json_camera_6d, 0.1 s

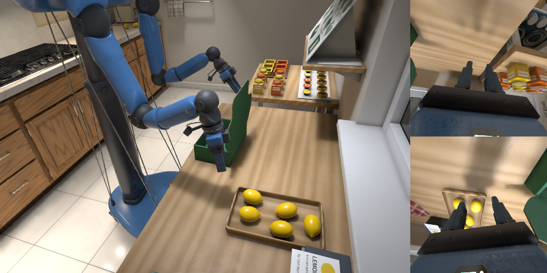R 55 90 896, 23 88 42, 6 -44 90, 58. L 174 -254 1406, 60 74 32, 26 -55 79, 30. Base. Camera 728, -6 -83 -56
{"right": {"position": [0.055, 0.090, 0.896], "rotation": [-0.972, 0.176, 0.153, 0.061, -0.440, 0.896], "gripper": 0.058}, "left": {"position": [0.174, -0.254, 1.406], "rotation": [-0.757, 0.392, 0.523, 0.261, -0.552, 0.792], "gripper": 0.030}, "base": [0.000, 0.000, 0.000]}

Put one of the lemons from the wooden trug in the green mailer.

{"right": {"position": [0.054, 0.092, 0.894], "rotation": [-0.972, 0.177, 0.154, 0.061, -0.444, 0.894], "gripper": 0.058}, "left": {"position": [0.172, -0.253, 1.403], "rotation": [-0.756, 0.391, 0.525, 0.261, -0.555, 0.790], "gripper": 0.030}, "base": [-0.005, -0.030, 0.044]}
